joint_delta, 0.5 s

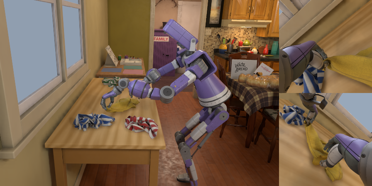R joints 87 7 -75 107 12 -103 77, 506 85 893, 19 -1 -98, 98 -1 19, 42, tips 15 19 124, 21 75 125, 4 75 125, -13 76 122. L joints 80 30 -33 71 36 -64 13, 700 247 863, 9 -1 -100, -99 8 -9, 1, tips 15 -42 122, 21 -58 125, 4 -57 125, -12 -53 122. Torso joints 390. Base. Camera 508 1755 1450, -2 -95 -30, -100 1 2

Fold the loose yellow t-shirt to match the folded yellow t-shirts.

R500390444327416449639501t500501500i500500500m500501500r500500500 L498499500497500503499499t502490496i499509497m500504498r500499500 T502 B500500500
